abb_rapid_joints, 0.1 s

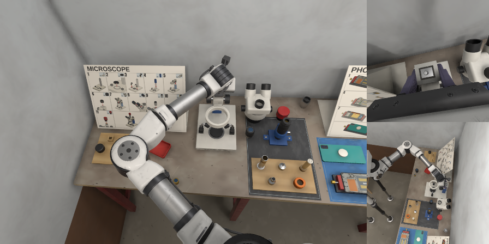R joints -42 99 92 100 104 65 -49, 857 -107 175, 49 -13 -86, -27 -96 0, 47. Torso joints 609. Base. Camera 268 73 924, 53 -2 -85, -17 -98 -8
MoveAbsJ [-41.6,99.0,92.0,100.2,103.9,65.0,-48.5], vmax, fine, tool0;
g_MoveTo 46.5;
Set_torso [609.4];
Set_base [0.0,0.0,0.0];

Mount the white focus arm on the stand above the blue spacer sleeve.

MoveAbsJ [-41.5,98.9,92.2,100.1,103.7,65.2,-48.4], vmax, fine, tool0;
g_MoveTo 59.5;
Set_base [0.0,0.1,0.0];
